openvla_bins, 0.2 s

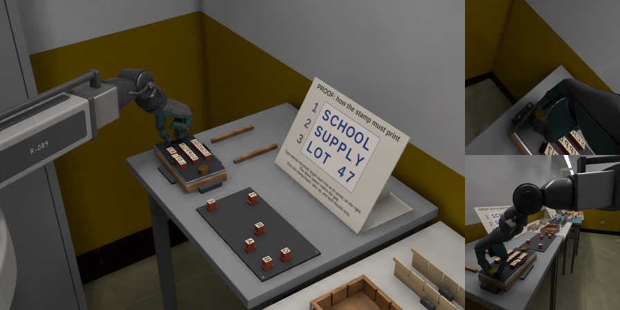R -152 -49 1705, 2 83 56, 72 -40 57, 18, tips 15 31 121, 24 63 122, 6 65 122, -8 28 67, -16 31 58. Base. Camera 963, -4 -83 -56

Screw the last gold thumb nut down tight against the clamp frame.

129 128 128 130 200 178 7 128 128 128 128 128 128 128 128 128 128 128 126 128 128 127 128 128 128
